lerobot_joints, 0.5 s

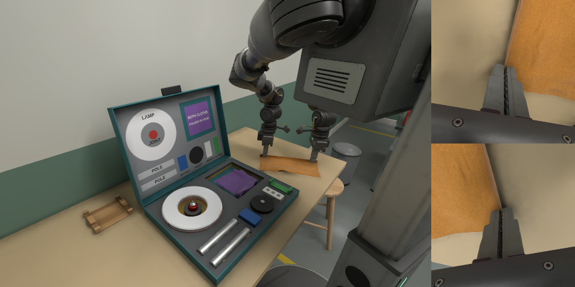R joints 58 35 -114 112 -58 -39 112, 303 -232 19, -1 0 -100, 77 -64 -1, 2. L joints 66 -16 -118 55 -60 -8 35, 443 -63 20, -1 1 -100, -77 64 1, 2. Torso joints 899. Base. Camera -225 582 546, 77 -43 -47, -48 -88 2
{"right_j1.pos": 58.2, "right_j2.pos": 34.5, "right_j3.pos": -114.0, "right_j4.pos": 112.5, "right_j5.pos": -58.3, "right_j6.pos": -39.2, "right_j7.pos": 111.8, "right_grip.pos": 2, "left_j1.pos": 65.6, "left_j2.pos": -16.1, "left_j3.pos": -118.0, "left_j4.pos": 55.1, "left_j5.pos": -60.4, "left_j6.pos": -7.6, "left_j7.pos": 35.1, "left_grip.pos": 2, "t1.pos": 899.0, "forward.pos": 0.0, "left.pos": 0.0, "turn_left.pos": 0.0}

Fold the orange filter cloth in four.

{"right_j1.pos": 58.1, "right_j2.pos": 34.9, "right_j3.pos": -113.9, "right_j4.pos": 111.9, "right_j5.pos": -57.7, "right_j6.pos": -39.1, "right_j7.pos": 110.6, "right_grip.pos": 24, "left_j1.pos": 65.5, "left_j2.pos": -16.4, "left_j3.pos": -118.3, "left_j4.pos": 54.5, "left_j5.pos": -60.0, "left_j6.pos": -7.7, "left_j7.pos": 34.9, "left_grip.pos": 24, "t1.pos": 898.9, "forward.pos": -0.1, "left.pos": 0.0, "turn_left.pos": 0.0}
